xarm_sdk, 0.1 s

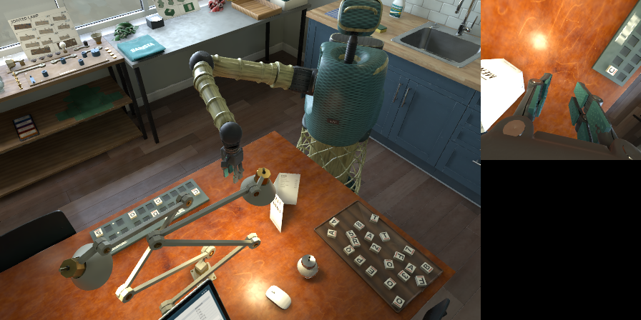R 717 -315 244, 1 -1 -100, -29 -96 1, 43. Base. Camera 1584 134 1301, -64 -30 -71, -40 92 -3
arm.set_servo_cartesian([717.5, -315.4, 244.4, 179.7, -0.7, -16.9])
arm.set_gripper_position(330)
base.move(0.0, 0.0, 0.0)

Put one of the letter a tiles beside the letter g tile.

arm.set_servo_cartesian([700.6, -261.7, 272.1, 179.9, -0.1, -14.9])
arm.set_gripper_position(326)
